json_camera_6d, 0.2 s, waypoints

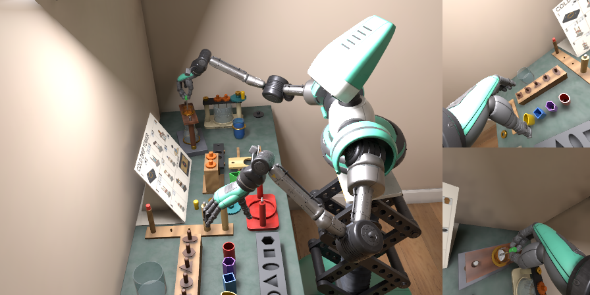R -157 -233 2148, 6 83 55, -86 -24 46, 6, tips 15 37 124, 24 58 125, 6 56 125, -10 43 56, -22 42 51. L 22 201 1375, 8 84 54, 100 -6 -4, 96, tips 15 12 123, 21 -106 124, 4 -106 125, -12 -107 122, -28 -104 102. Base. Camera 1226, -8 -84 -54
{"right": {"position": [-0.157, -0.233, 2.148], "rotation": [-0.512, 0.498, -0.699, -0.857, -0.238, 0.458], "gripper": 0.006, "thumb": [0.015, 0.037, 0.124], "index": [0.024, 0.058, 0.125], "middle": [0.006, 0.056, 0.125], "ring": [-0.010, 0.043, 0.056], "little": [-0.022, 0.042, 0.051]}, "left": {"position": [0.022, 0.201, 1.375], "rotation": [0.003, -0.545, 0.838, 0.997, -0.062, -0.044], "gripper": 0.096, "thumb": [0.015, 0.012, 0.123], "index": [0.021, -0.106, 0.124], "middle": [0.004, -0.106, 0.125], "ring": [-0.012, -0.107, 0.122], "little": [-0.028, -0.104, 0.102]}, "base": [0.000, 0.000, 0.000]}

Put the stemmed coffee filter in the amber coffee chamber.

{"right": {"position": [-0.155, -0.212, 2.162], "rotation": [-0.512, 0.498, -0.700, -0.857, -0.238, 0.458], "gripper": 0.000, "thumb": [0.016, 0.044, 0.122], "index": [0.023, 0.053, 0.124], "middle": [0.006, 0.053, 0.123], "ring": [-0.010, 0.043, 0.056], "little": [-0.021, 0.042, 0.051]}, "left": {"position": [0.022, 0.201, 1.375], "rotation": [0.004, -0.545, 0.838, 0.997, -0.062, -0.044], "gripper": 0.096, "thumb": [0.015, 0.012, 0.123], "index": [0.021, -0.106, 0.124], "middle": [0.004, -0.106, 0.125], "ring": [-0.012, -0.107, 0.122], "little": [-0.028, -0.104, 0.102]}, "base": [0.000, 0.000, 0.000]}
